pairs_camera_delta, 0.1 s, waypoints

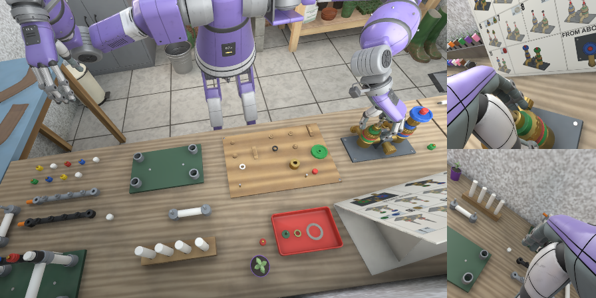R -391 -175 559, 10 52 85, 14 84 -53, 96, tips 15 -12 123, 21 106 124, 4 106 125, -13 107 122. L 464 -58 659, 8 53 84, -81 -45 37, 46, tips 15 -16 124, 24 -78 126, 7 -77 126, -10 -40 66. Base. Camera 663, -9 -52 -85

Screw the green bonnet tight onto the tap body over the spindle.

R: position x=+0 y=+0 z=+0 rotation rx=-0.1 ry=-0.1 rz=+0.1 | L: position x=+1 y=+0 z=+0 rotation rx=-3.0 ry=-21.6 rz=-35.4 grip=-1 thumb thumb_x=-1 thumb_y=+0 thumb_z=+0 index index_x=+0 index_y=+0 index_z=+0 middle middle_x=+0 middle_y=+0 middle_z=+0 ring ring_x=+0 ring_y=+0 ring_z=-1 | base forward=+0 left=+0 turn_left=+0.0
